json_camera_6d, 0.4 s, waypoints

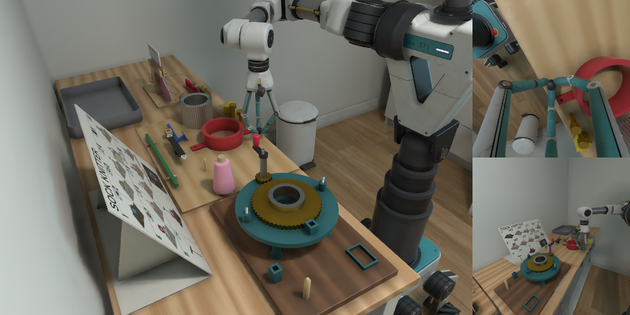R 74 -88 1146, 5 81 58, -88 -24 41, 11, tips 0 -12 198, 11 6 199, -10 7 199. Base. Camera 648, -5 -81 -58
{"arm": {"position": [0.074, -0.088, 1.146], "rotation": [-0.473, 0.533, -0.702, -0.880, -0.241, 0.410], "gripper": 0.011, "thumb": [0.000, -0.012, 0.198], "index": [0.011, 0.006, 0.199], "middle": [-0.010, 0.007, 0.199]}, "base": [0.000, 0.000, 0.000]}

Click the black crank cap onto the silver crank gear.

{"arm": {"position": [0.067, -0.107, 1.049], "rotation": [-0.575, 0.505, -0.644, -0.817, -0.305, 0.490], "gripper": 0.000, "thumb": [0.000, 0.004, 0.193], "index": [-0.010, -0.004, 0.191], "middle": [0.011, -0.006, 0.190]}, "base": [0.000, 0.000, 0.000]}
